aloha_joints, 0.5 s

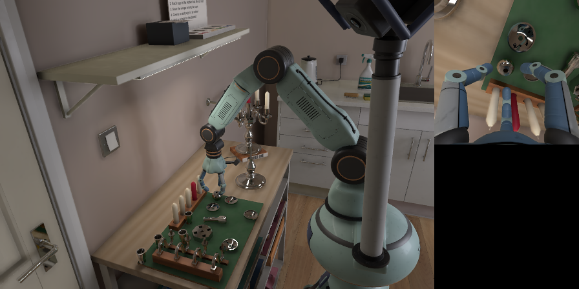R joints 7 33 106 1 35 -92, 478 -55 65, 0 0 -100, 9 100 0, 55, tips 0 -36 146, 31 18 146, -30 18 146. Torso joints 309. Base. Camera 34 921 775, 36 -83 -43, -92 -38 -4
[0.114, 0.583, 1.853, 0.018, 0.618, -1.604, 0.39, 0.000, -0.036, 0.146, 0.031, 0.018, 0.146, -0.030, 0.018, 0.146, 0.309, 0.000, 0.000, 0.000]

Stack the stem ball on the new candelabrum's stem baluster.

[0.117, 0.613, 1.858, 0.023, 0.581, -1.613, 0.33, 0.000, -0.031, 0.146, 0.027, 0.016, 0.146, -0.026, 0.016, 0.146, 0.309, 0.000, 0.000, 0.000]
